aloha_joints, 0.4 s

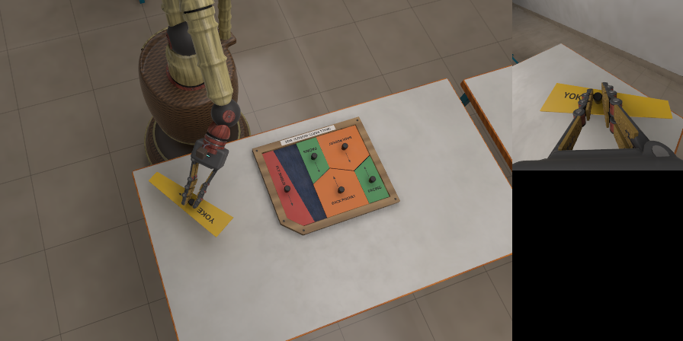R joints 13 -23 51 107 92 -36 120, 511 -277 114, 40 -70 -59, -87 -50 0, 18. Torso joints 29. Base. Camera 896 -401 1346, -27 25 -93, 57 82 6
[0.225, -0.401, 0.892, 1.868, 1.610, -0.633, 2.092, 0.13, 0.029, 0.000, 0.000, 0.000]

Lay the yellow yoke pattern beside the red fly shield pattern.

[0.264, -0.563, 0.975, 1.927, 1.359, -0.386, 2.104, 0.00, 0.029, 0.000, 0.000, 0.000]
